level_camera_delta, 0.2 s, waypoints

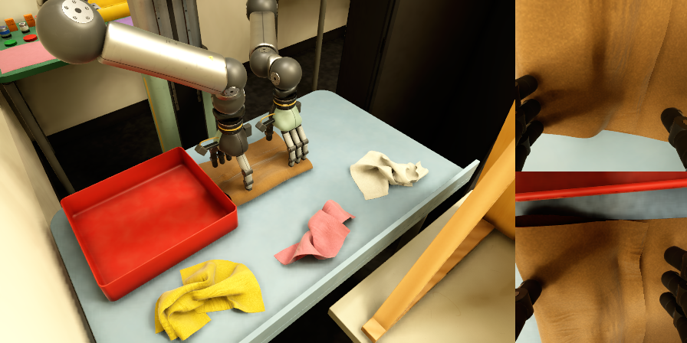R -73 669 674, 0 100 -1, -60 1 80, 108, tips 0 -64 145, 23 62 146, 0 62 146, -23 62 146. L 62 669 773, 0 100 -1, -60 1 80, 109, tips 0 64 145, 23 -62 146, 0 -62 147, -23 -61 147. Base. Camera 714, -1 70 71, 100 2 0

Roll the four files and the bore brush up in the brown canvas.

R504502495501500500499t500499500i500500500m500501500r500500500 L505503494501500500499t500500500i500501501m500500500r500500500 B500500500
